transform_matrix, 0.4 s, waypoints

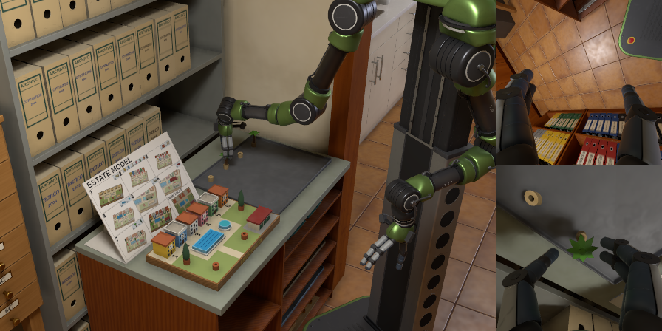R 284 -693 863, 0 0 -100, 28 96 0, 62, tips 0 -40 146, 12 39 146, -12 38 146. L 235 215 923, 43 0 -90, -90 1 -43, 126, tips 0 75 145, 12 -74 147, -12 -74 147. Base. Camera 1261 1211 2095, -42 -74 -52, -87 49 0
right matrix: -0.960 0.279 0.000 0.284 0.279 0.960 -0.001 -0.693 -0.001 -0.001 -1.000 0.863; gripper: 0.062; thumb: 0.000 -0.040 0.146; index: 0.012 0.039 0.146; middle: -0.012 0.038 0.146
left matrix: -0.004 -0.901 0.433 0.235 -1.000 0.006 0.003 0.215 -0.005 -0.433 -0.901 0.923; gripper: 0.126; thumb: 0.000 0.075 0.145; index: 0.012 -0.074 0.147; middle: -0.012 -0.074 0.147
base: 0.000 0.000 0.000

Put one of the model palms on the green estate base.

right matrix: -0.960 0.279 0.001 0.285 0.279 0.960 -0.002 -0.692 -0.001 -0.002 -1.000 0.821; gripper: 0.052; thumb: 0.000 -0.035 0.146; index: 0.012 0.034 0.146; middle: -0.012 0.034 0.146
left matrix: -0.004 -0.901 0.434 0.235 -1.000 0.006 0.002 0.215 -0.004 -0.434 -0.901 0.923
